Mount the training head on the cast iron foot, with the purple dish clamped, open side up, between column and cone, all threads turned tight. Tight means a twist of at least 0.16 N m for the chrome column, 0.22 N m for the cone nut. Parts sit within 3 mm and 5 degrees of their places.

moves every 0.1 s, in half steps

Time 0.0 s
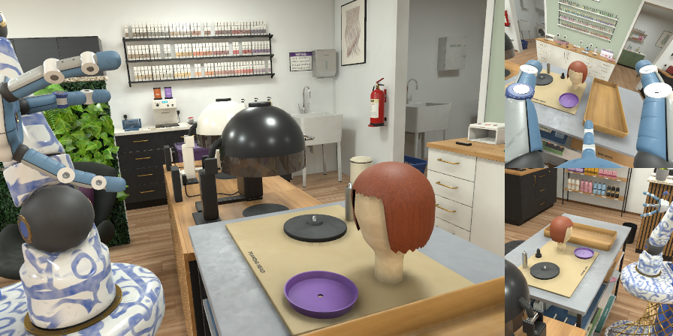C513 R455505358590507544541527413142t500418647i571541647m429541647e388468404

hold
Re508498501
Re519494500
hold
hold
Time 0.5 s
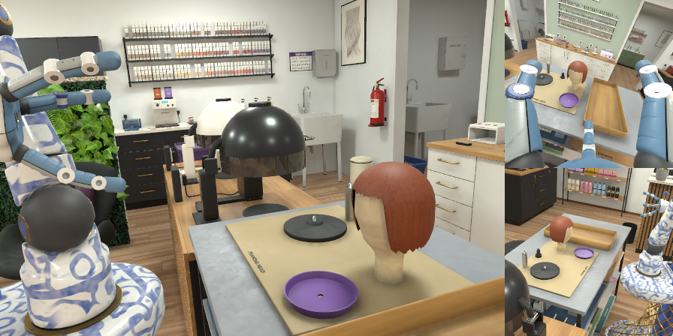C513 R455505358590507544541527413142t500418647i571541647m429541647e390467404

hold
hold
B503506500
B507516500
B512528500
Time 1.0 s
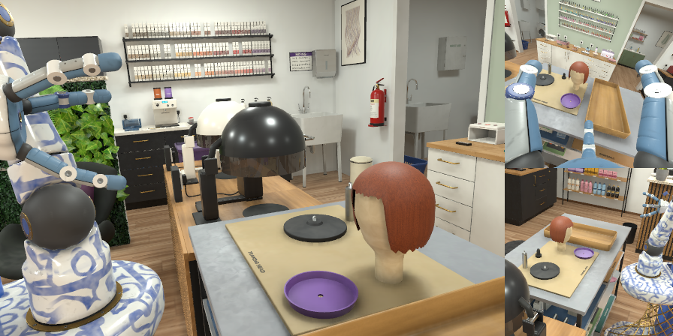C513 R453505362589507544541527413142t500418647i571541647m429541647e390467407

B516538500
B519546500
B522553500
B524556500
B525557500
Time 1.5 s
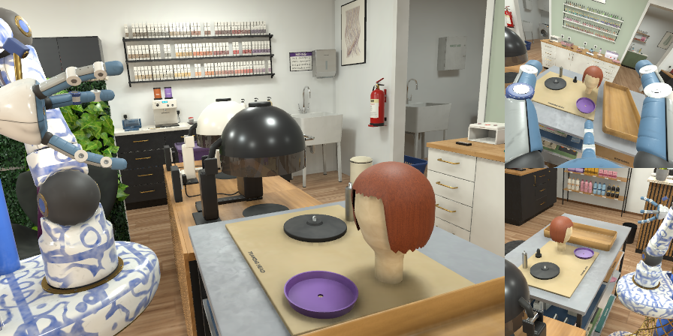C513 R444505391590507544541527413142t500418647i571541647m429541647e381467434

B525557500
B523554500
B521549500
B517541500
B513532500
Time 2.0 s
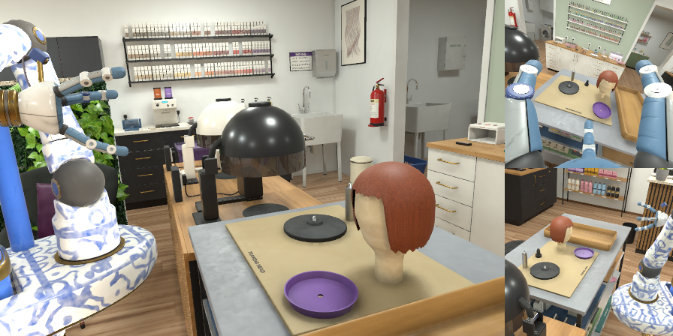C513 R435505419590507544541527413142t500418647i571541647m429541647e371467463

B509521500
B504509500
hold
hold
hold
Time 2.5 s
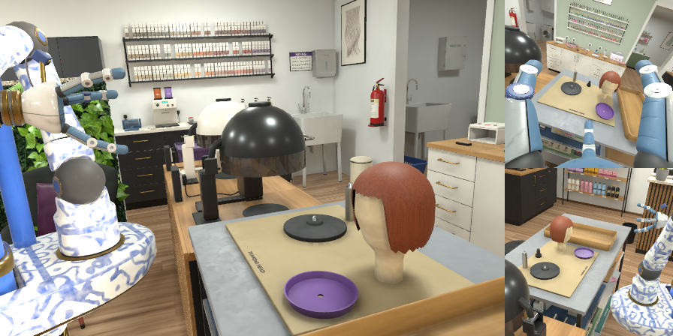C513 R434505422590507544541527413142t500418647i571541647m429541647e369467469

hold
hold
R530514518471498493500t500502500i499499500m501499500
R560528541440496485500t500507500i494497500m506497500e481510532
R576532552426492482500t500512500i490494500m510494500e487510534
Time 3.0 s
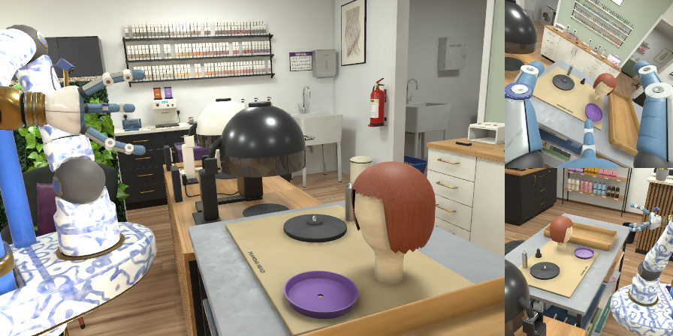C513 R442509428589513543544498410138t500423647i567538647m433538647e367468472

R580536551422490481500t500511500i490495500m510495500e488510530
R581538554420486480500t500508499i491495499m509495499e486510523
R581538556418484480500t500506500i491495500m509495500e491506516
R583538554418482480500t500505500i491494500m509494500e494502506
R583538554420480482500t500506500i490494500m510494500e497500495
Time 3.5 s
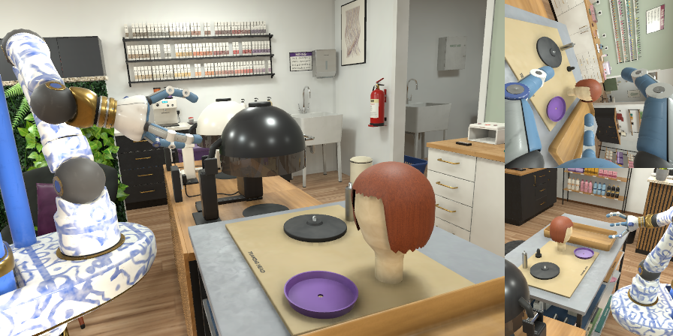C513 R465520443586529541549431447106t500436647i552530647m448530647e365470476

R581538554421478483500t500507500i490494500m510494500e511496493
R581540554421474483500t500508500i490494500m510494500e521490486
R583540554421472483500t500508500i490494500m510494500e529488476
R583538556421468483500t500508500i490494500m510494500
R581538556425466484500t500508500i496498500m504498500
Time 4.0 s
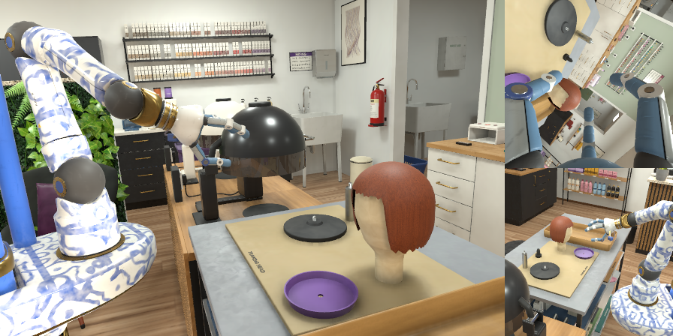C513 R488531457582545536540411522075t500448647i537521647m463521647e371467471

R583540556425464486500t500508500i495497500m505497500
R585538557425462486500t500511500
R585538557427460487500t500503500i495497499m505497499
R583538556428456487500t500511498i483491495m517491495
R583538554430454490500t500504500i499500500m501500500
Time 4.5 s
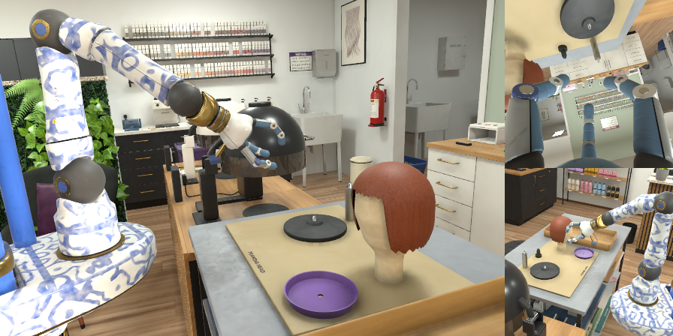C513 R511542472574560531508447584049t500461646i526515645m474515645e392464461

R583538554430452490500t500508499i495497499m505497499
R583536556432450490500t500499501i508504502m492504502
R583536556434448491500
R583536554437448492500
R585536557439446493500
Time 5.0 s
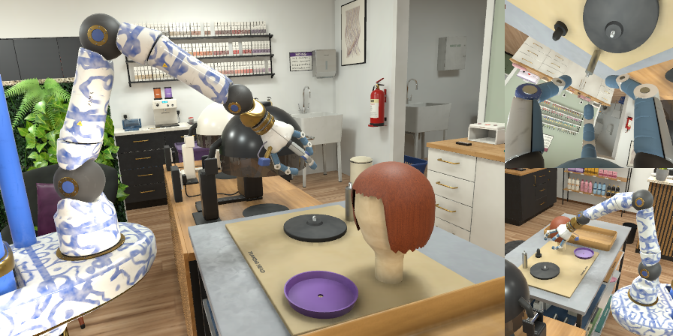C513 R533553486565572524461505592059t500462647i532518646m468518646e419468459

R585538557439442495500
R585540555439440495500
R584540553442440496500
R578538551446442497500
R571534546452446499500
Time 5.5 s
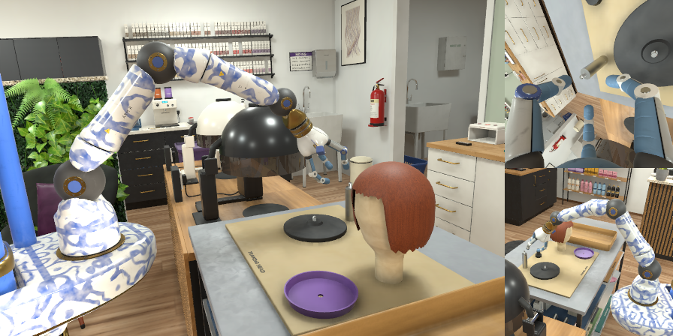C513 R555563501555582516421545542060t500462647i533519646m467519646e444483471

R543522529471466499500
R515508507490488499500
hold
hold
hold
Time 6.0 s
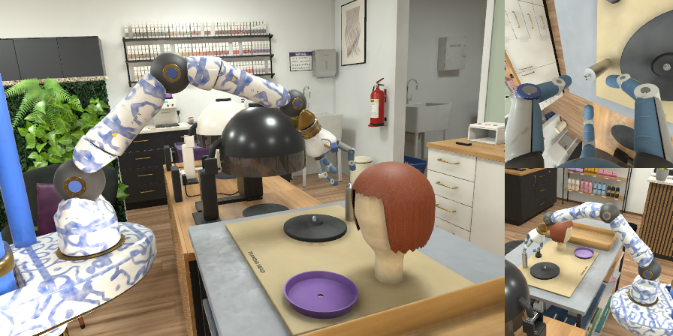C513 R559565503553583514417548530060t500462647i533519646m467519646e450489473

hold
R512514502
R526532504
R532544506
R528548505
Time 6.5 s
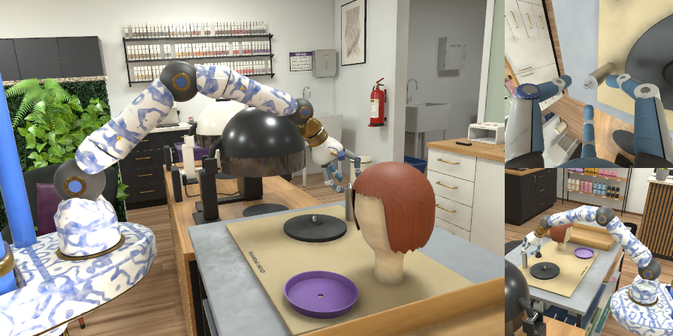C513 R564572504553584514417548530060t500462647i533519646m467519646e455494474

R520552502
R513552500
R504542499
R500528500
R498514499
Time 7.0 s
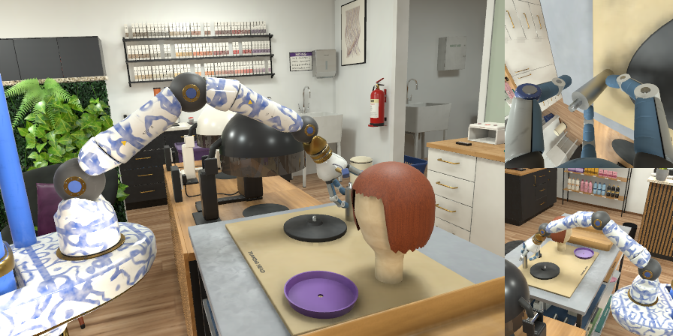C513 R566584504553583514417548530060t500462647i533519646m467519646e460501475

hold
R500500500
hold
Rt500503500i498499500m502499500
Rt500505500i496498500m504498500
Rt500505500i496498500m504498500
Rt500505500i496498500m504498500
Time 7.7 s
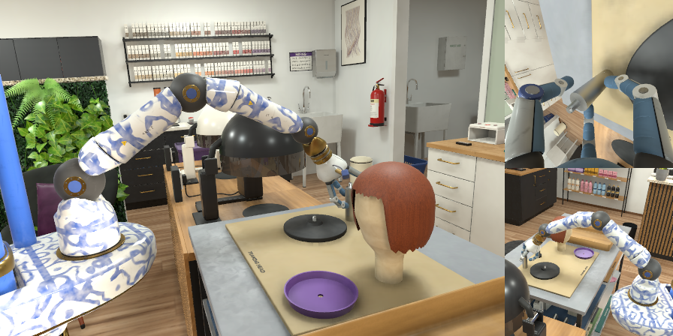C513 R566584504553583514417548530052t500466647i530517646m470517646e460501475

Rt500505500i496498500m504498500
Rt500505500i496498500m504498500
Rt500505500i496498500m504498500
Rt500505500i496498500m504498500
Rt500505500i496498500m504498500
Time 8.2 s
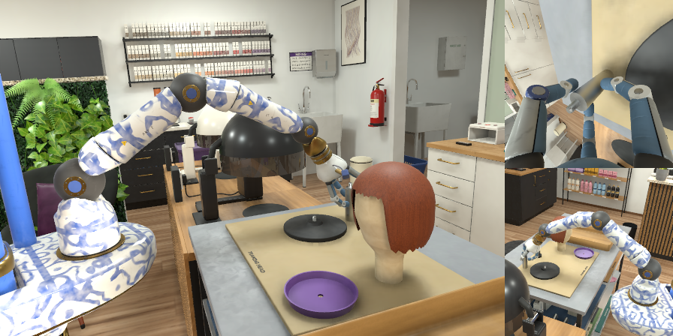C513 R566584504553583514417548530039t500474647i524514646m476514646e460501475

Rt500505500i496498500m504498500
Rt500505500i496498500m504497500
Rt500500499i496497500m504497500
Ri501500500m504497500
Rt500506498i496497498m504498498
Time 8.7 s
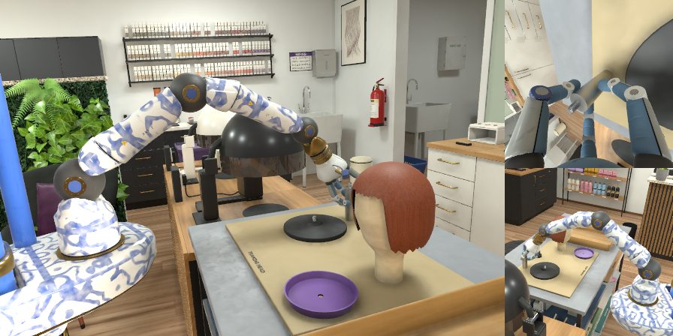C513 R566584504553583514417548530031t500476647i521512647m480511647e460501475

Rt500513496i489494495m511495495
Rt500514495i486492493m512494493
R500498500t500511496m512492494
R500484500
R496466499
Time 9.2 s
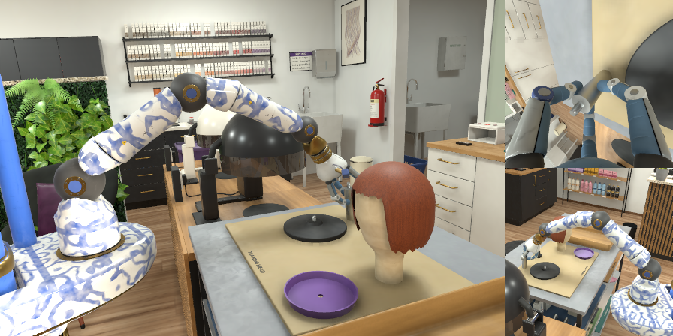C513 R566583504553583514417548530027t500481646i519511646m481512646e460501475

R476450490499502504500t500510496i487492494m513491493
R452440478499502508500
R428444468498502512500t500511495i485492493m515490492
R414456461495504515500t500513494i483491491m517488490
R414472461495504515500i482490491m518488490
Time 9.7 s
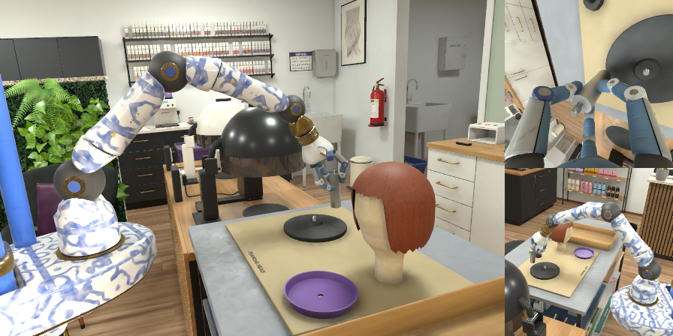C513 R551570497547588511415542531026t500481646i519511646m481512646e448486471

R421486464498502514500
R438500471499502510500t500513494
R456512481
R478510491
R493502496
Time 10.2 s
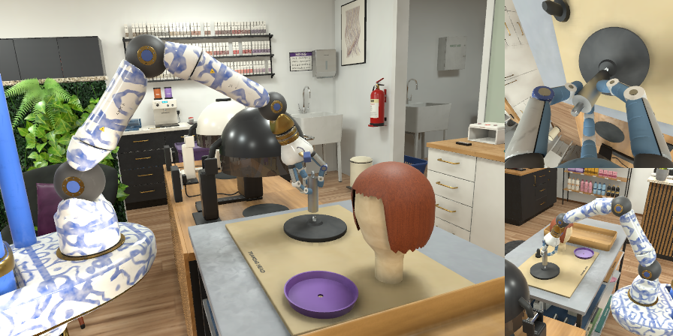C513 R537570491541591509413537532026t500481646i519511646m481511646e439479467

hold
hold
R501508496498500499500
R502518492499500497500
Ri482491491m519488489
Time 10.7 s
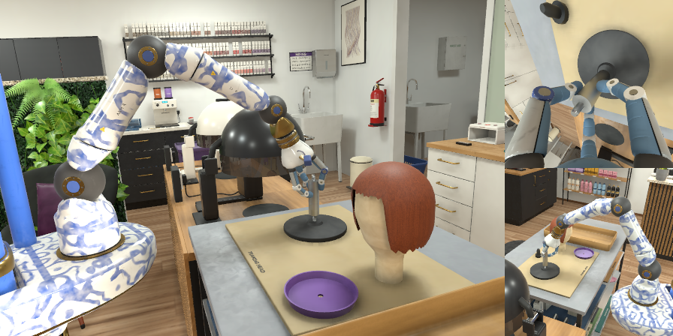C513 R537573490542590509413537532026t500481646i519511646m481511646e440479467

R501502498
hold
hold
R498500499
R498502499
R500502500
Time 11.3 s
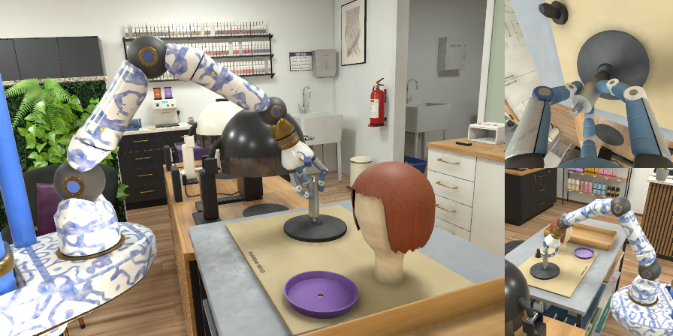C513 R537573490542590509413537532026t500481646i518511646m481511646e440480467

R500502500
R500504500
R500506500
R500506500
R498506499
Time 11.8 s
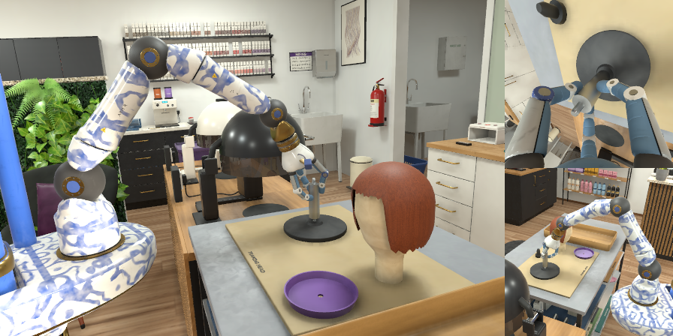C513 R537575490542590509413537532026t500481646i518511646m481511646e441480467

R498506499
R500504500
R500502500i483492491m519488489
hold
hold
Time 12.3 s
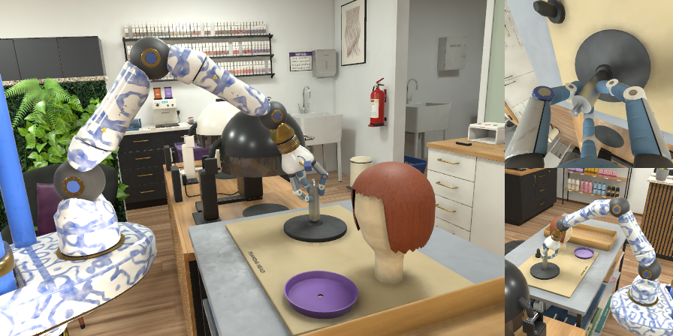C513 R537576490542590509413537532026t500481646i518511645m480511646e442480468

R500500500494492504500t500506497i491496496m511494495
R502498501490480511500t500501500i500500501m501500500
R502496501486470518500t500499500i501500500m500501500
R502496501482466524500t500498500i502500500m499501500
R501496503484462524500i502501499m499502499e536532505
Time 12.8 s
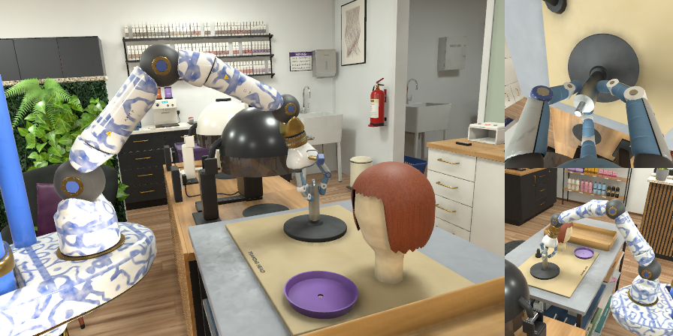C513 R537575490526596505404526506030t500478646i519512646m477512647e447485467

R503496503486460525500t500498500i503502500m499502500
R503496503488460525500t500490500i508504500m494504500e547546492
R503498505489462526500t500487500i509504501m493504500e555558467
R501498503493468521500t500491500e553560452
R503496497497476516500e544558455
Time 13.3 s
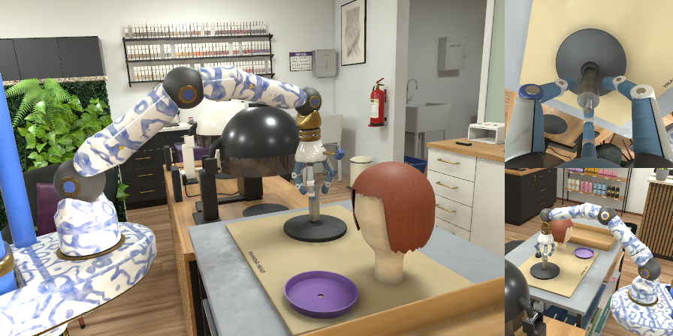C513 R537575491503600500404503471050t500466646i528516646m471516646e460498462

R501496496499486510500i502501500
Re509514490
hold
hold
Rt500502500i498499500m502499500
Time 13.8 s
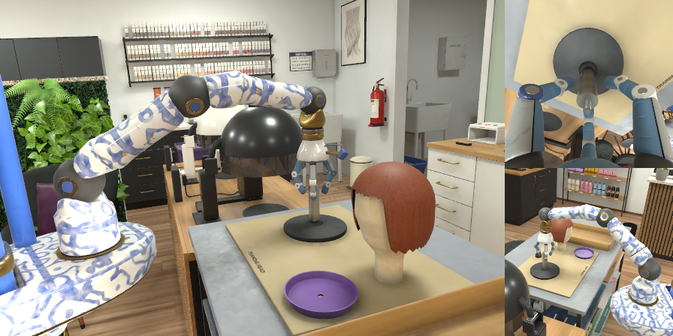C513 R537574490500600500406500467051t500466646i529517646m471517646e463503458

Rt500504500i496498500m504498500
Rt500504500
Rt500504500i496498500m504498500
Rt500504500i496498500m504498500
Rt500504500i496498500m504498500
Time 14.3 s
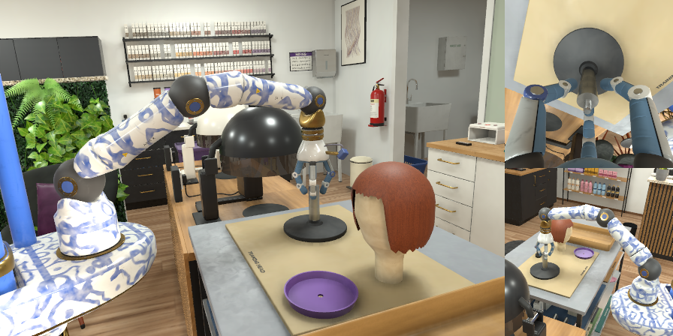C513 R537574490500600500406500467039t500473646i524514646m476514646e463503458

Rt500504500i496498500m504498500
Rt500504500i496497500m504498500
Rt500504500i496497500m504498500
Rt500504500i496497500m504498500
Rt500499500i496498500m504498500
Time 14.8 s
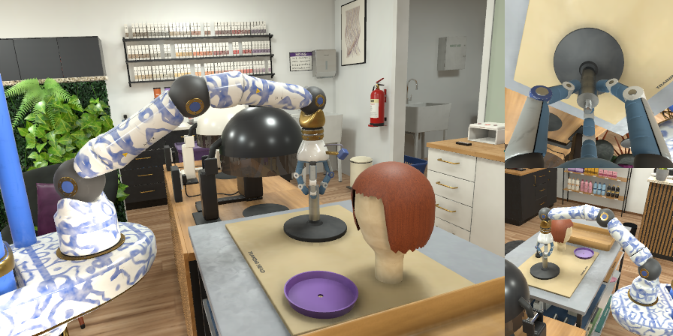C513 R537574490500600500406500467028t500477647i518510647m481511647e463503458

Rt500499500i496498500m500499500
Rt500504498i496498498m504497498
Rt500510497i490494495m510494495
Rt500514494i485491491m516491491
Ri484491491m516491491
R500498500500508500500
R500498500500546500500t500512495i485491492
R500498500500586500500
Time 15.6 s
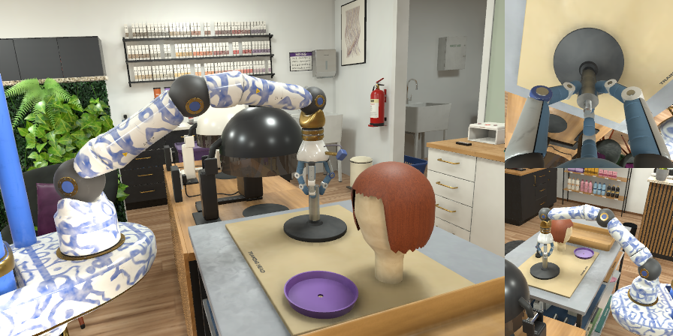C513 R537575490500600500402500482024t500479646i516510646m483511646e463502459

R500498500499604502500m515490492
R500498500499606502500
R500498500499608502500
R500498500499608502500
R500500500499608502500
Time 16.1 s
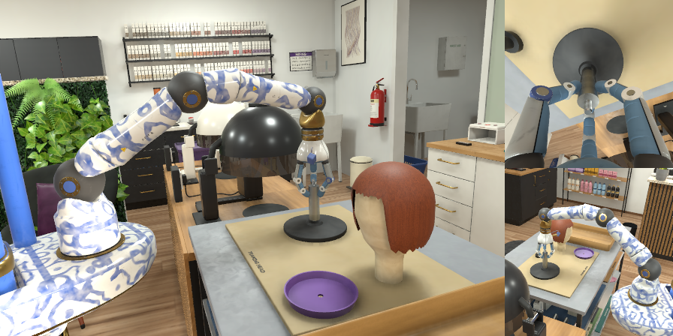C513 R537574491500600500432500573024t500479646i516510646m483511646e462500464

R501500498499608502500
R501500498499610502500
R501500498499608502500
R499500497499608502500
R499500497499608502500
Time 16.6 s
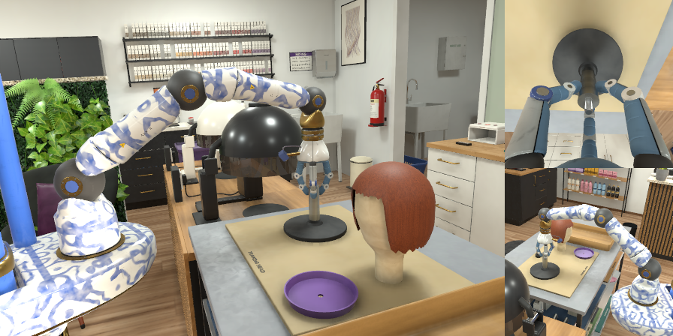C513 R537575491500600500528500596024t500479646i517510646m483511646e460499468

R499500497499608502500
R499500497499608502500
R499500497499608502500i484492492
R499500497499606502500
R498500499499608502500
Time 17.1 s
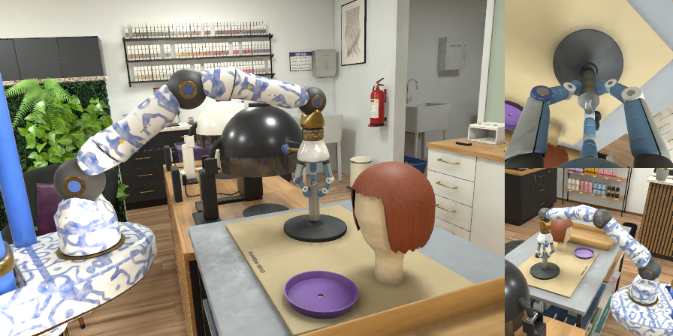C513 R538574491500600500597500526024t500480646i517510646m483511646e459499473

R498500499499608502500
R498500499499608502500i483491490m514489492
R498500499499608502500
R498500499500608500500
R498500499500606500500i484492491
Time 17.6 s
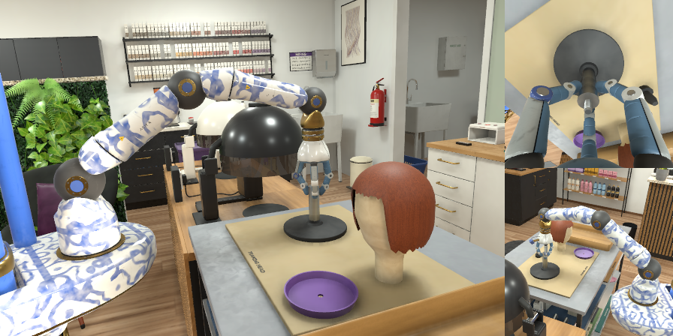C513 R538574490500600500572500430024t500479646i517510646m483511646e458499478

R498500499499606502500
R498500499499606502500
R498502499499608502500
R497502501499608502500
R497502501500608500500
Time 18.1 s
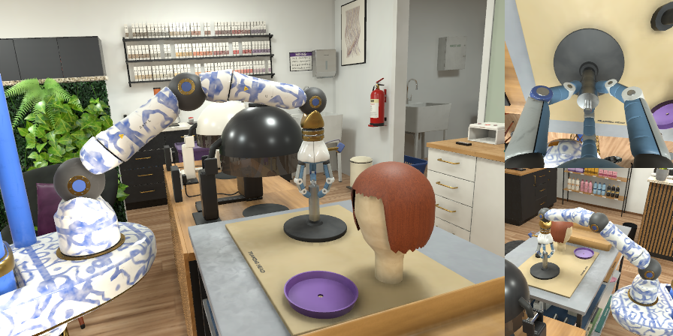C513 R538575490500600500478500403024t500479646i517510646m483511646e457501483

R497502501500608500500
R497502501499608502500
R499502502499602502500i483493491
R499502502500580500500
R500502500500556500500
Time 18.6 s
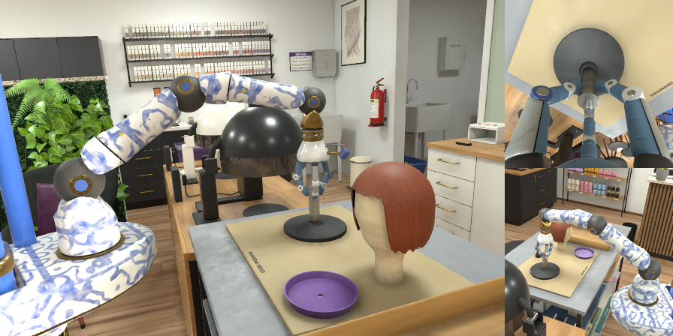C513 R537575490500600500408500460024t500479646i516510646m483511646e457502488

R500502500499546502500
R500502500499544502500
R500502500500540500500e499518529
R500502500500522500500
R499502502
